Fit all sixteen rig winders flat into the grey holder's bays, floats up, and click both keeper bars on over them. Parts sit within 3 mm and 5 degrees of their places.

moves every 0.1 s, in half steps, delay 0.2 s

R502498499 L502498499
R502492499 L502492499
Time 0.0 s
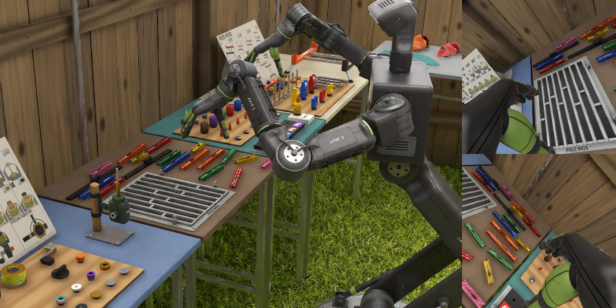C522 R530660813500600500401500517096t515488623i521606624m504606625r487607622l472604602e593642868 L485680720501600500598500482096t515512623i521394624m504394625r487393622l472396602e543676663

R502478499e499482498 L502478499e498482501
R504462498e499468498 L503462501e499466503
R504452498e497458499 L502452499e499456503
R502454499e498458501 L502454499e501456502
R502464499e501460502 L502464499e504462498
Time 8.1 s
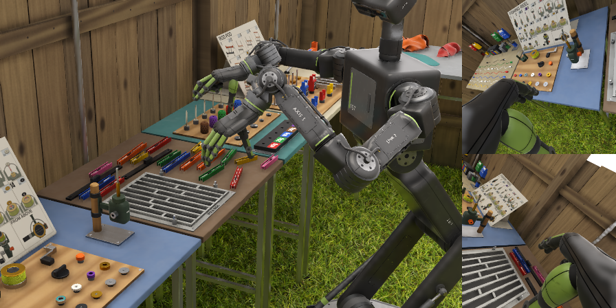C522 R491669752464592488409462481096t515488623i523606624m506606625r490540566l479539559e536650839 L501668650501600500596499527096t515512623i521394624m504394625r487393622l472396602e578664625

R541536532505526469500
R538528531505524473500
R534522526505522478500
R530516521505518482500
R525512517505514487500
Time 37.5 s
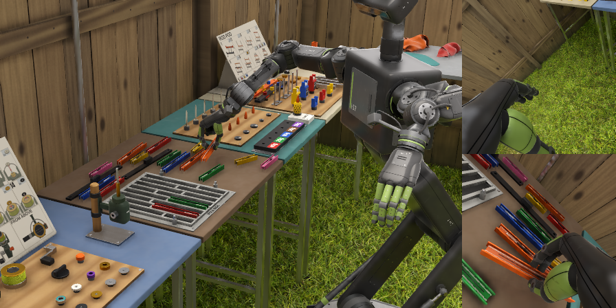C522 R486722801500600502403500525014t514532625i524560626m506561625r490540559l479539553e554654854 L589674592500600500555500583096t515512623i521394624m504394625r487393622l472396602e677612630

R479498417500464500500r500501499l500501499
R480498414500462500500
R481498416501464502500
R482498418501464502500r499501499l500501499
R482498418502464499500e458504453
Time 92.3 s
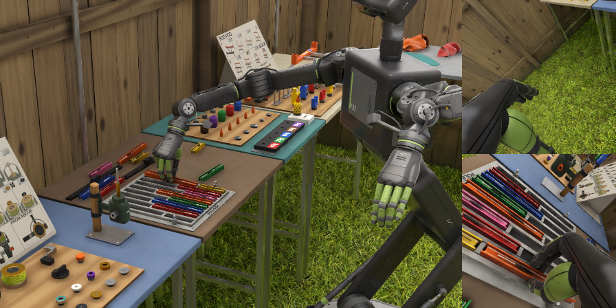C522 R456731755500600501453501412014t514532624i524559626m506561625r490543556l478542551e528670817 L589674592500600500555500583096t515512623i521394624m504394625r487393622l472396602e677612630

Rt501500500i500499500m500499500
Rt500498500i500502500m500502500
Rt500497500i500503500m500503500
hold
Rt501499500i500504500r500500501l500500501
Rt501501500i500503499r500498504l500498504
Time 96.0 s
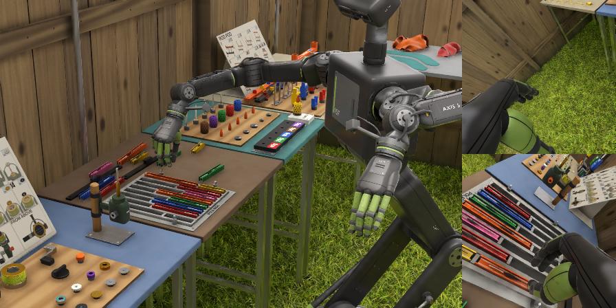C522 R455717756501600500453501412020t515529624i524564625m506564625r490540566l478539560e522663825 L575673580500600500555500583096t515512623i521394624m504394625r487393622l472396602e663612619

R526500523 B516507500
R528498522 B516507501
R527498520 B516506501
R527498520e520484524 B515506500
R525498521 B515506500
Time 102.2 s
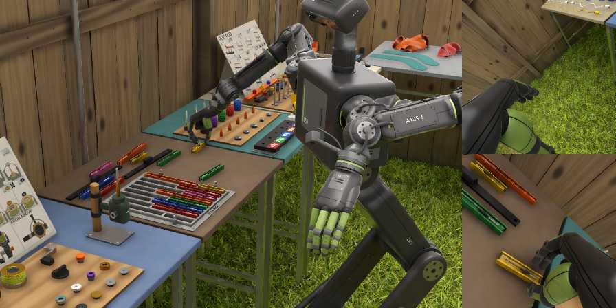C522 R476731835501600499407501536028t515526624i524568625m506568625r490540566l478539560e559636836 L551673561500600500555500583096t515512623i521394624m504394625r487393622l472396602e638612600

hold
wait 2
Rt500505500i500496500m500495500
hold
Rt500505500i500496500m500495500
Rt500504500i500496500m500495500
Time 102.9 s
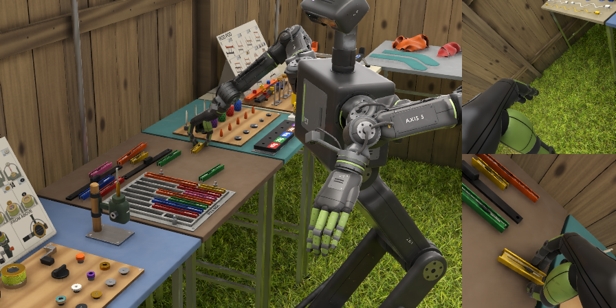C522 R476733835501600499407501536026t515526624i524568625m506567625r490540566l478539560e558637836 L551673561500600500555500583096t515512623i521394624m504394625r487393622l472396602e638612600

Rt500504500i500496500m500495500
Rt500499500i500496500m500499500
Rt500501499i500499500m500499499
Rt501506498i499499499m500497498r500500499l501500499
Rt501512497i499498499m500495498r500500497l501500497
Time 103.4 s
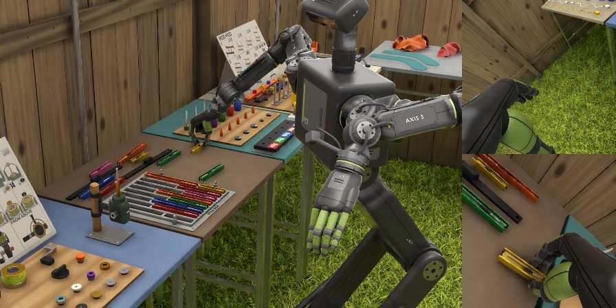C522 R476733835501600499407501536016t515531625i524562625m506561626r490540566l478539560e558637836 L551673561500600500555500583096t515512623i521394624m504394625r487393622l472396602e638612600

Rt501513497i499496499m500494498
R497486499i499495499r500500497l501500497
R497460499i499494498m500493497r500500497l501500497
R497448493502494499500r500500497e521478497
R497454484503484501500r500500497l500500498e521480497
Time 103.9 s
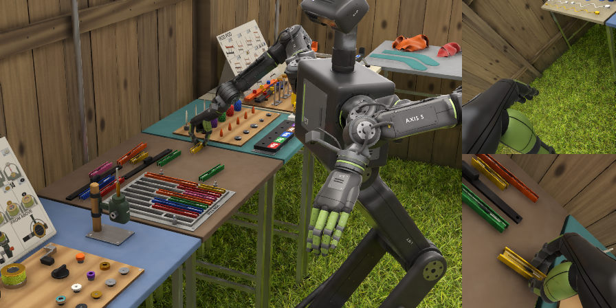C522 R476732835501600499407501536014t515533624i524562625m506561626r490540563l479539557e558637836 L551673561500600500555500583096t515512623i521394624m504394625r487393622l472396602e638612600

R496466467503476501500m499494498r500500497l500500498
R494474450502474499500
R490484427502474499500
R489494410502474499500r499501498l500501499
R487498400500474500500
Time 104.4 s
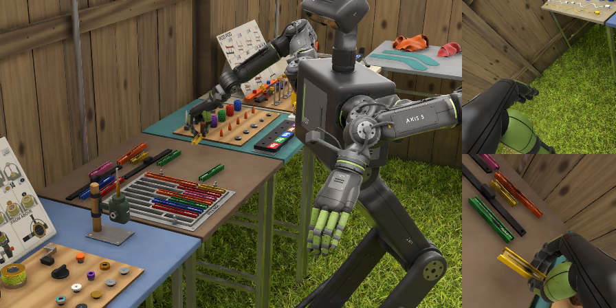C522 R475722829501600501402501521014t515532624i523561625m506561625r491540559l479539553e561632836 L551673561500600500555500584096t515512623i521394624m504394625r487393622l472396602e638612600

R488498398500474500500
R488500398502474499500t500511497r500501499l500501499
R490502397502474499500
R489500399500474500500
R488500398500474500500i500495499r500502499l500501499
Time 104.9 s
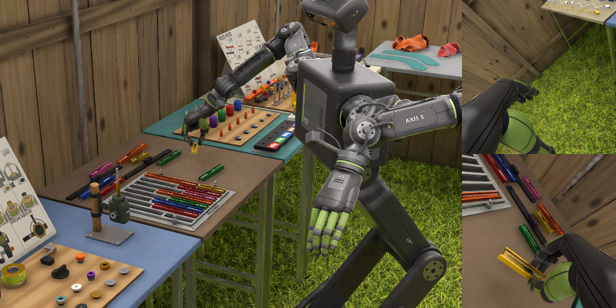C522 R472721803501600503400501496014t515532624i523561625m506561625r490541557l479540552e554635836 L551673561500600500555500583096t515512623i521394624m504394625r487393622l472396602e638612600

R490500397503474501500
R490500399503474501500
R489500399500474500500
R488500398500474500500
R490498397503474501500
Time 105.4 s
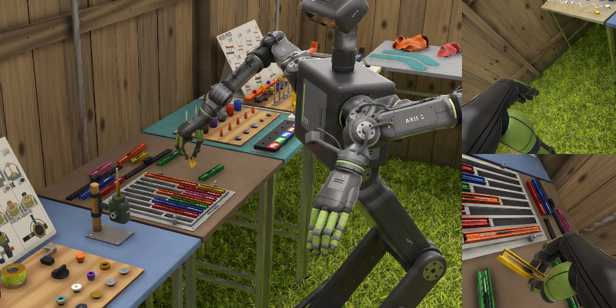C522 R469721775499600505404501472014t515532624i524561625m506561626r490543556l478542550e539643834 L551673561500600500555500583096t515512623i521394624m504394625r487393622l472396602e638612600

R490498399503474501500
R490500399501474502500e423530458
R489500401501474502500e424526451
R489498399501474502500
R490500399500474500500
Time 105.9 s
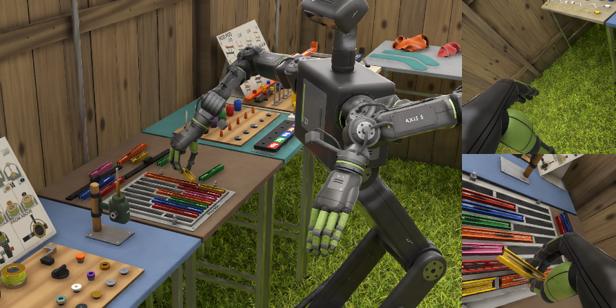C522 R467721748497600506414501450014t515532624i524561625m506561626r490543556l478542550e518654826 L551673561500600500555500583096t515512623i521394624m504394625r487393622l472396602e638612600

R489498399501474502500
R489498401501474502500
R491498400499474503500
R491498400499474503500
R491498409501476502500e453504427
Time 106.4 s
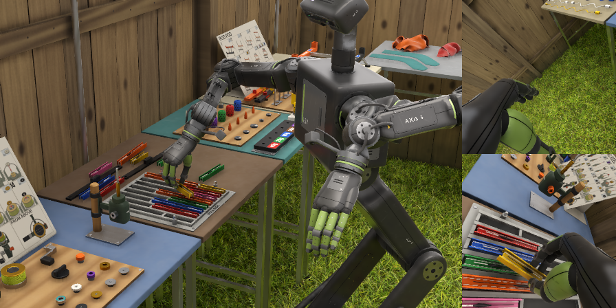C522 R463721720495600507429501430014t515532624i524561625m506561626r490543556l478542550e499661809 L551674561500600500555500583096t515512623i521394624m504394625r487393622l472396602e638612600

R493498424501476502500
R496500444499474503500
R497504466499474503500
R499512483499480503500
R500522496
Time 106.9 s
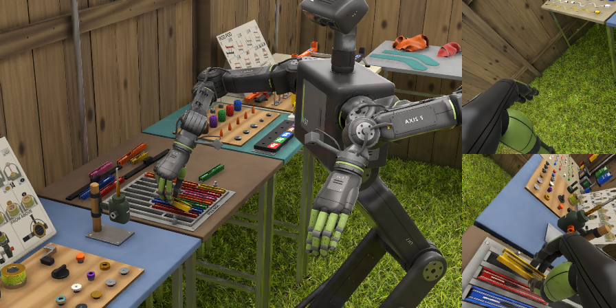C522 R461721697492599506448501415014t515532624i524561625m506561626r490543556l478542550e488663791 L551674560500600500555500583096t515512623i521394624m504394625r487393622l472396602e638612600

R501522502
hold
hold
hold
hold
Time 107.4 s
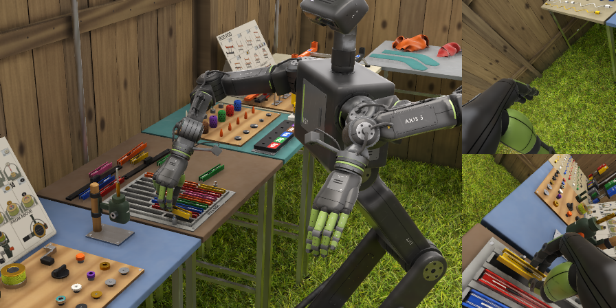C522 R460725695490599505456500410014t515532624i524561625m506561626r490543556l478542550e487665789 L551674561500600500555500583096t515512623i521394624m504394625r487393622l472396602e638612600

R502500504
R503498505
R503498505
hold
hold
R501506502501494497500
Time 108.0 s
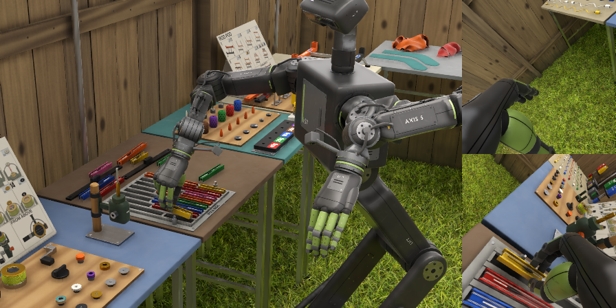C522 R461725695490599505455500410014t515532624i524561625m506561626r490543556l478542550e488665790 L551674561500600500555500583096t515512623i521394624m504394625r487393622l472396602e638612600

R501514502501490497500
R501516502501492497500
R503514503
R506510499
R506506499
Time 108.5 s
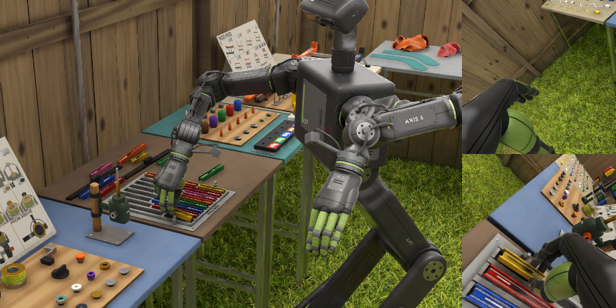C522 R461728695492600505460502408014t515532624i524561625m506561626r490543556l478542550e488665789 L551674561500600500555500583096t515512623i521394624m504394625r487393622l472396602e638612600

R504502500
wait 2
Rt501508498i499496499m500495499
Rt500503499i500499499m500498499
Rt500499500i500501500m500501500
Rt500497500i500503500m500503500
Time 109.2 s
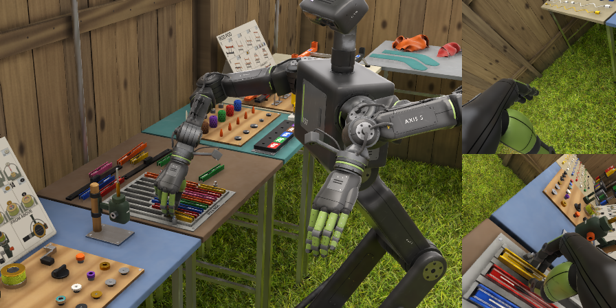C522 R462730695492600505460502408014t514532624i524561625m506561626r490543556l478542550e488666789 L550674561500600500555500583096t515512623i521394624m504394625r487393622l472396602e638612600

hold
hold
R502496504
R502480504
R500464504500502500500
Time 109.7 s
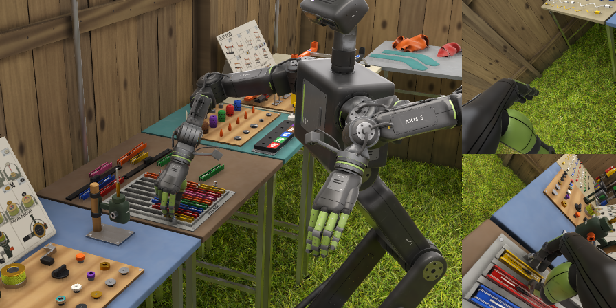C522 R462730695492600505460502408019t514530624i524564625m506564626r490543556l478542550e488666789 L551674561500600500555500583096t515512623i521394624m504394625r487393622l472396602e638612600

R496464511500512500500m500501499r500498502l500499502
R490476522499522498500t501500500r500499504l500499503
R485490540499528498500r500497504l501498506
R478496557499530498500r500499506l501499503
R471500575497528499500e525488550
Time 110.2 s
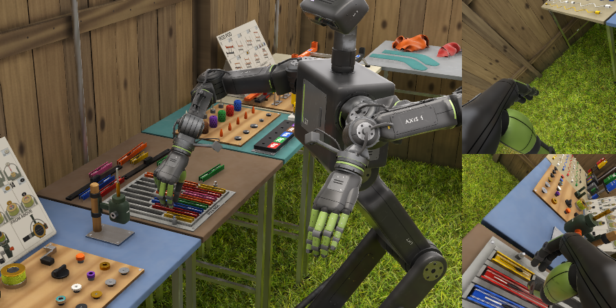C522 R461723698493600506450502413020t515529624i524564625m506565625r490542559l478541553e488664791 L551674560500600500555500583096t515512623i521394624m504394625r487393622l472396602e638612600

R464498589497528499500r500500504l500500502
R463498596499528498500
R465500596499528498500r500500502
R464498594500528500500l500500502
R462498595500530500500r500500501
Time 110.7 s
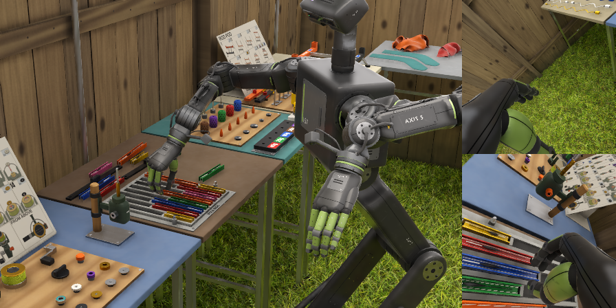C522 R453723720496600506429501430020t515529624i524564625m506565625r490540565l478540557e496661804 L551674561500600500555500583096t515512623i521394624m504394625r487393622l472396602e638612600

R462498595499530498500
R462498595497528499500l501500501
R464500594497528499500e530480530
R462500595500528500500
R462498593500528500500
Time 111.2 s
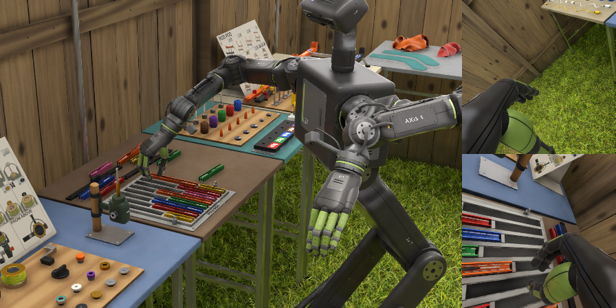C522 R443723745499600505412501452020t515529624i524564625m506565625r490540566l479540559e506658816 L551674561500600500555500583096t515512623i521394624m504394625r487393622l472396602e638612600

R462498595499530498500
R464498594497530499500
R464498594498528501500
R464500594498528501500
R462498595500528500500
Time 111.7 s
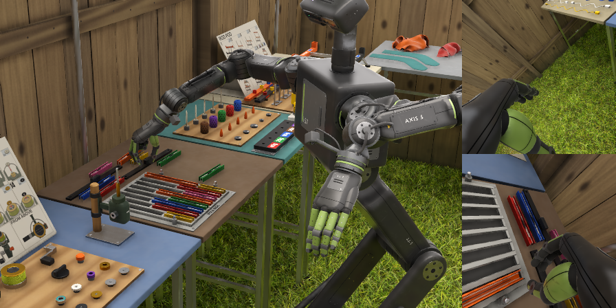C522 R433723771501600504403501477020t515529624i524564625m506565625r490540566l479540559e513655822 L551674561500600500555500583096t515512623i521394624m504394625r487393622l472396602e638612600

R463498592500528500500
R463498592498528501500
R464498594498528501500
R465498591498530501500
R468498579498530501500e485496492
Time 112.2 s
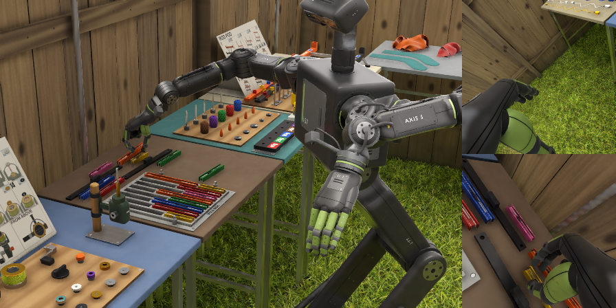C522 R423723796501600502400501504020t515529624i524564625m506565625r490540566l479540559e515654824 L551673561500600500555500583096t515512623i521394624m504394625r487393622l472396602e638612600

R475500565500528500500e482498489
R483504543501528502500
R490514527501528502500
R496520511498518501500
R499520503
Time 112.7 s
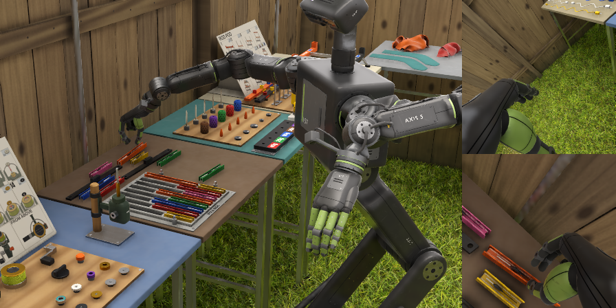C522 R416724814501600500405501531020t515529624i524564625m506565625r490540566l479540559e512654822 L551673561500600500555500584096t515512623i521394624m504394625r487393622l472396602e638612600

R500512500
R502504499
hold
hold
hold
hold
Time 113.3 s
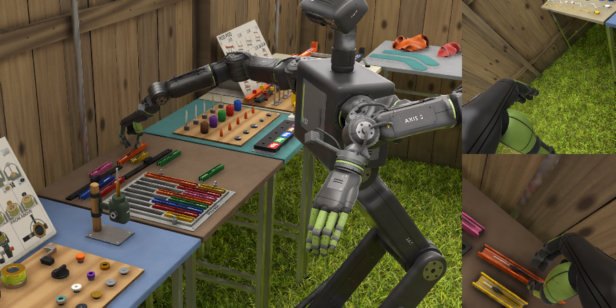C522 R416728815501600499407501535020t515529624i524564625m506565625r490540566l479540559e511656820 L551673561500600500555500583096t515512623i521394624m504394625r487393622l472396602e638612600

R499498498
R498498496
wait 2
R502498499
hold
R502504499502500499500t500496500i500504500m500504500
R504518498
R503524497
